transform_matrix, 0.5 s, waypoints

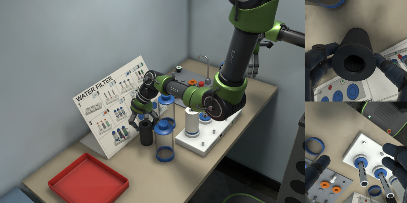R 260 -260 1040, -2 3 -100, -63 78 4, 79, tips 0 -49 146, 12 47 147, -12 47 147. L 507 184 891, -3 -4 -100, 64 77 -5, 47, tips 0 31 145, 12 -33 146, -12 -33 147. Base. Camera -190 897 1774, 53 -59 -60, -77 -63 -6
right matrix: -0.779 -0.626 -0.023 0.260 -0.627 0.779 0.032 -0.260 -0.002 0.040 -0.999 1.040; gripper: 0.079; thumb: 0.000 -0.049 0.146; index: 0.012 0.047 0.147; middle: -0.012 0.047 0.147
left matrix: -0.766 0.642 -0.028 0.507 0.643 0.765 -0.038 0.184 -0.003 -0.047 -0.999 0.891; gripper: 0.047; thumb: 0.000 0.031 0.145; index: 0.012 -0.033 0.146; middle: -0.012 -0.033 0.147
base: 0.000 0.000 0.000

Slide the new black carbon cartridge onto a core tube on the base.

right matrix: -0.779 -0.626 -0.022 0.260 -0.627 0.779 0.032 -0.260 -0.003 0.039 -0.999 1.040; gripper: 0.080; thumb: 0.000 -0.049 0.145; index: 0.012 0.048 0.147; middle: -0.012 0.048 0.147
left matrix: -0.766 0.642 -0.028 0.507 0.643 0.765 -0.038 0.183 -0.003 -0.047 -0.999 0.927; gripper: 0.032; thumb: 0.000 0.011 0.138; index: 0.012 -0.015 0.142; middle: -0.012 -0.015 0.143
